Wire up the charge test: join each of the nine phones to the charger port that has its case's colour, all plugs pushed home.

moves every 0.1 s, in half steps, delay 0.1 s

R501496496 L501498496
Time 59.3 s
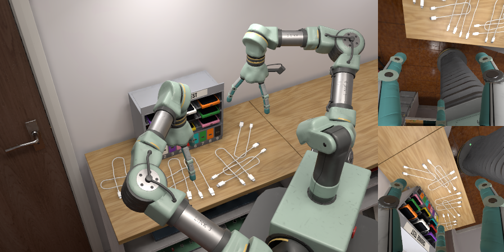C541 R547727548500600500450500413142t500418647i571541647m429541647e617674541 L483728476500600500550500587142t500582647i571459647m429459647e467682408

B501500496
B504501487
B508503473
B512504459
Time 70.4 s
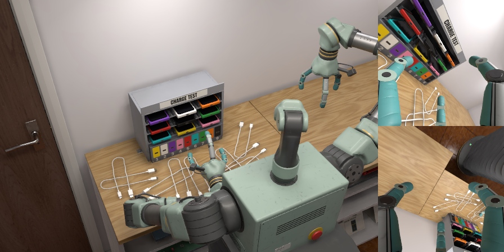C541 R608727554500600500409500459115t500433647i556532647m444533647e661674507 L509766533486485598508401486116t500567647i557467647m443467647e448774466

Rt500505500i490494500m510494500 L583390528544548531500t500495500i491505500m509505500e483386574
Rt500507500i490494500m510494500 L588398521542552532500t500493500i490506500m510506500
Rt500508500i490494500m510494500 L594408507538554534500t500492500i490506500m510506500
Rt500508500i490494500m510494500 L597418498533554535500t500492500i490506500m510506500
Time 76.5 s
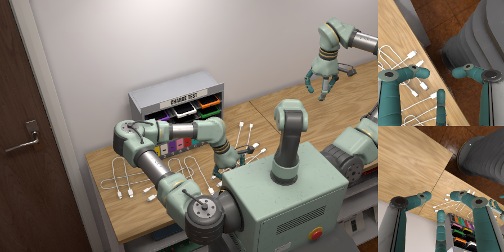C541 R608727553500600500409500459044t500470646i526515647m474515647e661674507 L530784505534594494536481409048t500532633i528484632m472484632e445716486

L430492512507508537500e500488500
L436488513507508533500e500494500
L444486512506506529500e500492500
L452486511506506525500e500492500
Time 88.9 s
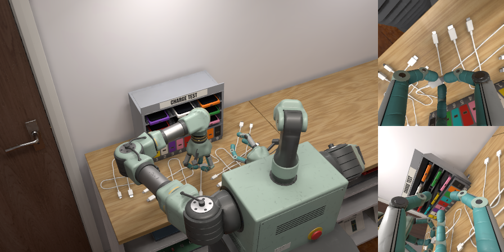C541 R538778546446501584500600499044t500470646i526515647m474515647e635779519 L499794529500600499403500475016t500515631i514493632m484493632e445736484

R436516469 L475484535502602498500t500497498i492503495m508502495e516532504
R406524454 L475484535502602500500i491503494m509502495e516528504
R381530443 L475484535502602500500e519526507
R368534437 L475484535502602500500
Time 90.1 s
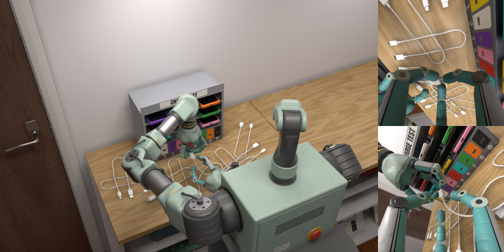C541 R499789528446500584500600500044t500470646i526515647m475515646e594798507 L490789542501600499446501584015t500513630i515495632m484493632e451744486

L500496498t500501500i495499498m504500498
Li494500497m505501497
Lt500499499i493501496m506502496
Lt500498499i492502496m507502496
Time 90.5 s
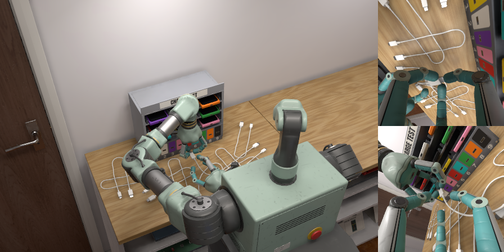C541 R499789528446500584500600500044t500470646i526515647m475515646e594798507 L490789542501600500446501584016t500514631i514494632m484493632e451744486

Lt500498499i492502495m508503495
hold
Lt500501500i494500497m506501497
hold
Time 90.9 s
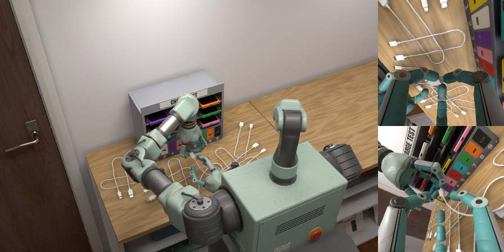C541 R499789528446500584500600500044t500470646i526515647m475515646e594798507 L490789542501600500446501584015t500513630i514495632m484494632e451744486

hold
R502498500 L503498496t500499500i493501496m507501496
Lm508502496
Lt500498499i492502495m509502495
Lt500499500i493501496m507501496
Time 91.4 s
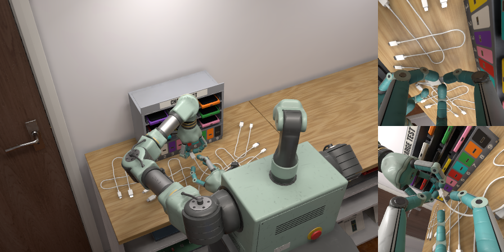C541 R499789528446500584500600500044t500470646i526515647m475515646e594798508 L490789542501600500446501584015t500513630i514495632m484494632e451744486

Lt500501500i494500497m506501497
L500496498t500501500i497500498m503500498
L500492498t500500499i499500500m501500500
L500476498t500501500i501499500m499499500
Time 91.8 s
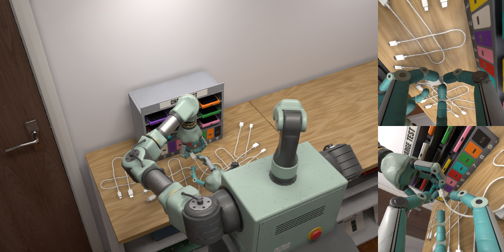C541 R499789529446500584500600500044t500470646i526515647m475515646e594798508 L490789542501600500446501584015t500514630i514495632m484494632e451744486

L500452498t500503500i503498500m497498500
L502436498t500504501i504498500m496498500
L500432498t500510501i508494500m492495500
L501444496t500515502i512492501m490493502
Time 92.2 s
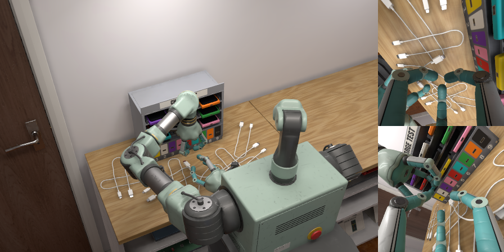C541 R499789529446500584500600500044t500470646i526515647m475515646e594798508 L490782542501600500446500584021t500517630i517493632m481492632e449738487

L500464498i510492501m492493501
Lt500508501
hold
hold
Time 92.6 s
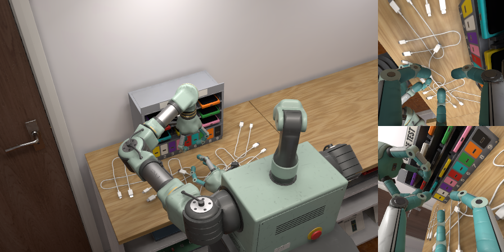C541 R499789529446500584500600500044t500470646i526515647m475515646e594798508 L490777542500600500446500584046t500530632i527486633m473485633e449734488

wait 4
L504498499
hold
hold
hold
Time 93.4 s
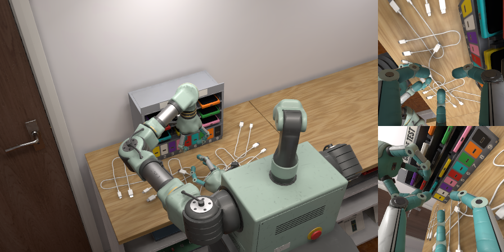C541 R499789529446500584500600500044t500470646i526515647m475515646e594798508 L490777543501600500446501584048t500532632i528485633m472484633e449734488

L501496496
hold
hold
R508492497500492500500 L500508498
R520484499500484500500 L500524498
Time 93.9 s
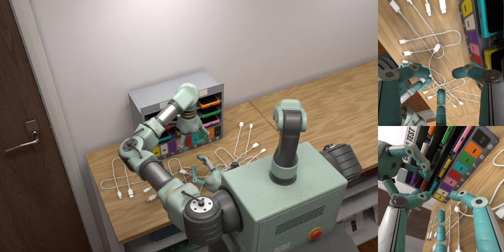C541 R499789528445501584500600500044t500470646i526515647m475515646e594798508 L490777542501600500446501584048t500532632i528485633m472484633e449734488

R540472500500468500500 L502550498
R559460500500454500500 L502574498
R571452500500444500500 L502590498e518584488
R575450499500442500500 L502594498e522588487
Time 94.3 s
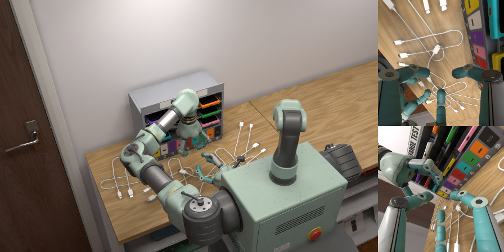C541 R505785528432501574500600500044t500470646i526515647m475515646e604792515 L490785542501600499446501584048t500532632i528485633m472484633e450739487

R563456497500450500500 L503580496502500502500
R547468497500462500500 L501558496
R527480496500476500500 L501534496
hold
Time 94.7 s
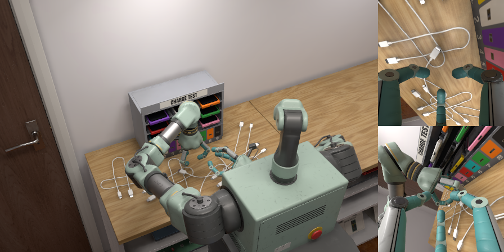C541 R514779528416501554500600500044t500470646i526515647m475515646e624774528 L491798543500600500446500584048t500531632i528485633m472484633e452751485

hold
R500496498
hold
hold
hold
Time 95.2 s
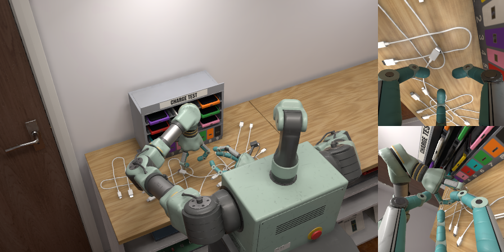C541 R515778528414501550500600499044t500470646i526515647m475515646e628771529 L491799543500600500446500584048t500531632i528485633m472484633e453753484

hold
L499496496
L496496497
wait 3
L491498495500488500500
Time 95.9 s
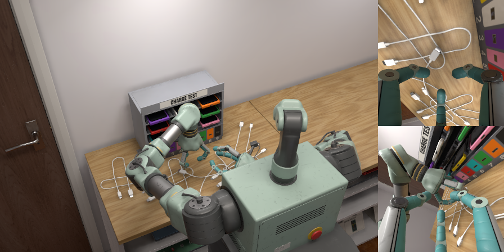C541 R515778528414501551500600500044t500470646i526515647m475515646e628771529 L490799543500600500446500584048t500532632i528485633m472484633e453752484

L479498491500474500500
L460498486500452500500
L444496484500436498500
L444496484500436498500
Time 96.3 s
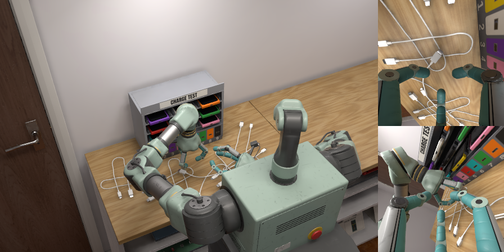C541 R515778528414501551500600500044t500470646i526515647m475515646e628771529 L488799542500600500437500578048t500531632i528485633m472484633e451752483

L453496487500448498500
L471498490500468500500
hold
hold
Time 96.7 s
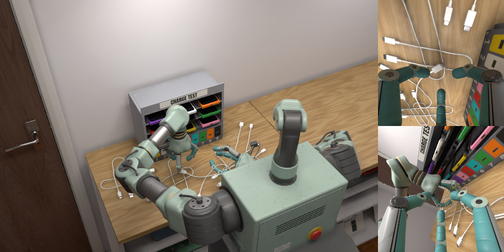C541 R515778528414501551500600500044t500470646i526515647m475515646e628771529 L480799540501600500417500556048t500532632i528485633m472484633e445750480

L498496498500498500500
hold
hold
L498520498t500496501i496502500m504502500
L500542498500498500500
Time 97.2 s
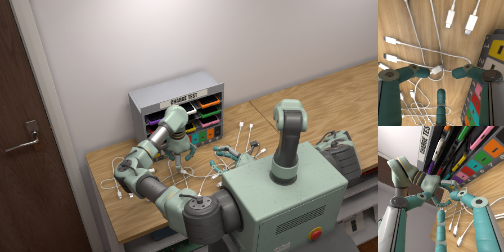C541 R515778528414501551500600500044t500470646i526515647m475515646e628771529 L479799540500600500415500553048t500531632i528485633m472484633e444749479

L500556498i495502500m505502500e521548495
L500556498t500494500i495502500m505503500
L500544498t500494500i495502500m505503500
L500534498i495503500m505503500
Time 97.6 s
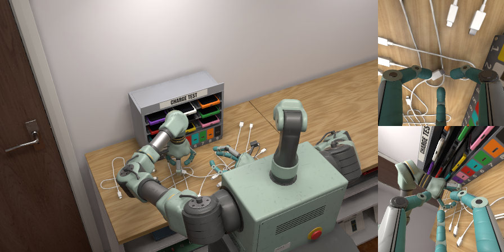C541 R515778528414501551500600500044t500470646i526515647m475515646e628771529 L479806540500600500415501553038t500527633i523487633m477487633e446755478

L501522496t500497500i495503500m505503500
L500514498t500497500i495503500m505503500
Li495503500m505503500
L500502498t500496500i495503500m505503500
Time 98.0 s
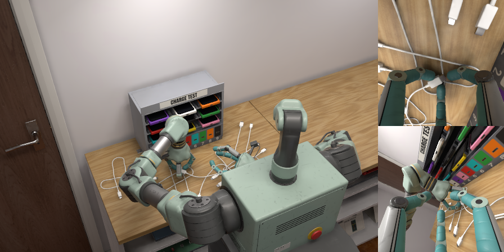C541 R515778528414501551500600500044t500470646i526515647m475515646e628771529 L479811540500600500415500553025t500521633i518490633m483490633e447759477

Lt500496500i495503500m505503500
Lt500496499i500500499m501500499
Lt500495500
Lt500499498i496502497m504502497
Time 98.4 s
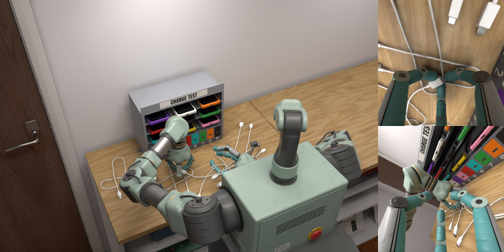C541 R515778528414501551500600500044t500470646i526515647m475515646e628771529 L479812540500600500415500553018t500517633i515492634m485492634e448759477

Lt500497498i492504496m508504496
Lt500496496i488506494m511506494
Lt500495497i489505494
hold
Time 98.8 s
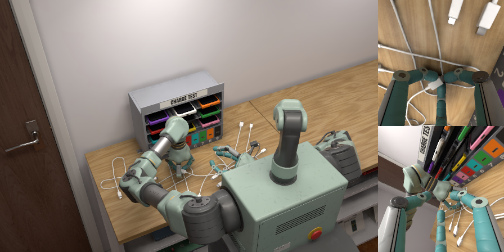C541 R515778528414501551500600500044t500470646i526515647m475515646e628771529 L479812540500600500415500553015t500515632i514493633m486493633e448759477

Lm511504494
hold
Li489504494
L500492498t500495497
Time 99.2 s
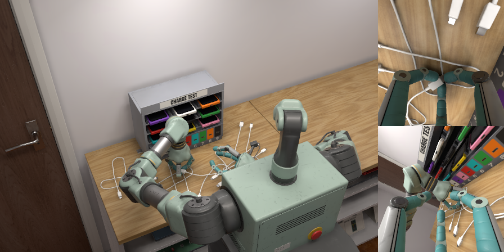C541 R515778528414501551500600500044t500470646i526515647m475515646e628771529 L479812540500600500415500553014t500515632i514494632m486494632e448759477

L500484498
L503466496
L507446493
R497504495 L520428487
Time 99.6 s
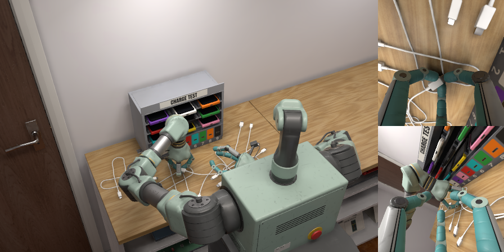C541 R515778528414501551500600500044t500470646i526515647m475515646e628771529 L479809540500600500415500553014t500515632i514494632m486494633e447758478

R489514492 L535414479498498500500
R480530487 L553414471
R468546483e463530491 L563418467498496500500
R466552481e459532490 L563432467
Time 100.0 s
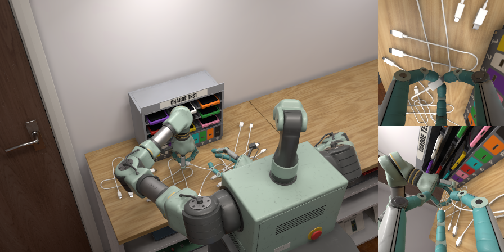C541 R513781527414501551500600500044t500470646i526515647m475515646e626772529 L485797537500600500414501552014t500515632i514494632m486494633e445749480

R468546483 L551448471
R478534487 L533466480
L518480488
hold
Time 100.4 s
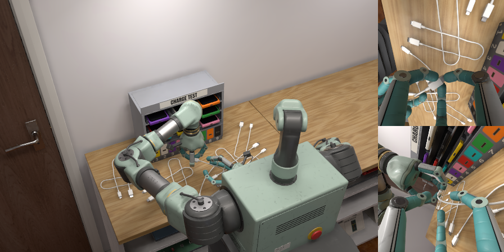C541 R509788525414500551500600500044t500470646i526515647m475515646e621777527 L493789533500600499414501551014t500515632i514494632m486494633e445741483

hold
hold
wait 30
R498492500497502493500
R498488500492502487500
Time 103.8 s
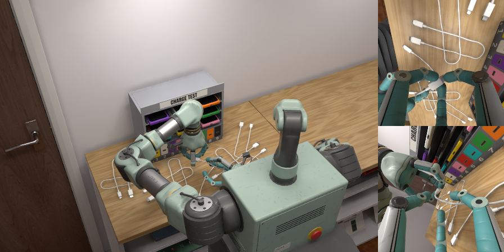C541 R508789525414501551500600500044t500470646i526515647m475515646e620778527 L493789533500600499414501551014t500515632i514494632m486494633e445740483

R494478501485502476500
R494472499480502467500
R494472499483502465500
R494476497486502470500
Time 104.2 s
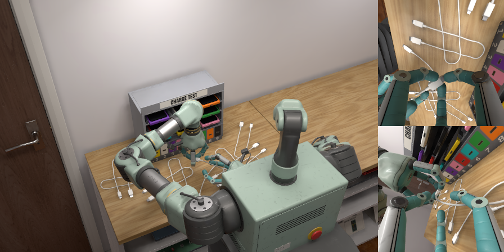C541 R507786526416515551513599492044t500470646i526515647m475515646e617774531 L493789533500600499414501551014t500515632i514494632m486494633e445740483

R497486495491500480500
R499492496
hold
hold
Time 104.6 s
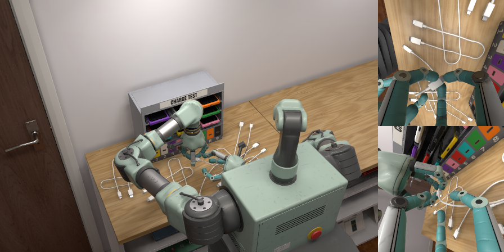C541 R507784525418527550523596487044t500470646i526515647m475515646e614772533 L493789533501600499414501551014t500515632i514494632m486494633e445740483

hold
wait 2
R489500505t500504500i496498500m503498500
R476504511i495497500m504497500
R465508519t500504500
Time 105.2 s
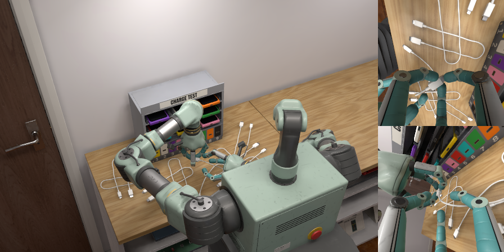C541 R507785525418527550524596486043t500470646i525514647m475515647e614771533 L493789533500600499414501551014t500515632i514494632m486494633e445740483

R460510523t500504500i495497500m504497500
R463510519t500504500i495497500m504498500
R470508514t500504500i495497500m504498500
R480504509t500504500i495497500m504498500
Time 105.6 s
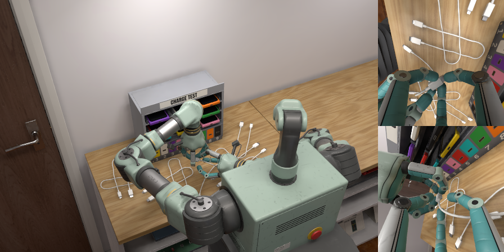C541 R500786529418527550524596486030t500476646i519510647m480511647e609771534 L493789533500600499414501551014t500515632i514494632m486494633e445740483

R487502506t500504500i495497500m504498500
Rt500504500i495497500m504498500
Rt500504500i495497499m504498500
Rt500504500i495497499m504497500
